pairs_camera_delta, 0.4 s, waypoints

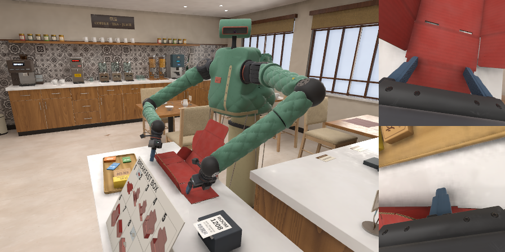R -232 207 1447, -16 97 -15, -44 7 89, 0. L 42 307 1147, -24 65 72, 91 -12 40, 100. Base. Camera 1499, 0 -96 -29

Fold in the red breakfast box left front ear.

R: position x=+57 y=-24 z=+1 rotation rx=+1.1 ry=-13.6 rz=-2.8 grip=+1 | L: position x=+1 y=+12 z=+5 rotation rx=-0.8 ry=-0.7 rz=-0.4 grip=+1 | base forward=+0 left=+0 turn_left=+0.0
